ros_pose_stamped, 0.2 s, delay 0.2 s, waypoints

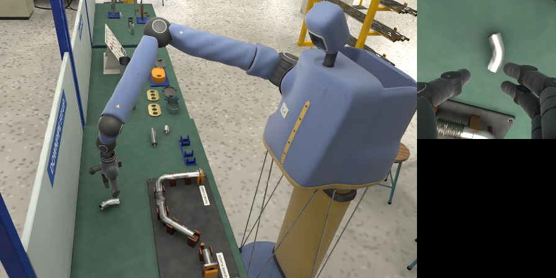R 855 -167 129, 0 -3 -100, 21 -98 3, 46, tips 0 -35 177, 15 34 178, -15 33 178. Base. Camera 838 941 1240, -28 -75 -60, -95 29 8
pose: {position: {x: 0.8548, y: -0.1675, z: 0.1293}, orientation: {x: 0.994, y: 0.105, z: -0.003, w: 0.015}}
gripper: {position: 0.0462}
thumb: {thumb_x: 0.0000, thumb_y: -0.0351, thumb_z: 0.1766}
index: {index_x: 0.0152, index_y: 0.0337, index_z: 0.1779}
middle: {middle_x: -0.0152, middle_y: 0.0334, middle_z: 0.1781}
base: {forward: 0.0000, left: 0.0000, turn_left: 0.000}

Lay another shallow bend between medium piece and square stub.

pose: {position: {x: 0.8769, y: -0.1969, z: 0.0937}, orientation: {x: 0.990, y: 0.140, z: -0.001, w: 0.000}}
gripper: {position: 0.0463}
index: {index_x: 0.0152, index_y: 0.0341, index_z: 0.1778}
middle: {middle_x: -0.0152, middle_y: 0.0342, middle_z: 0.1780}
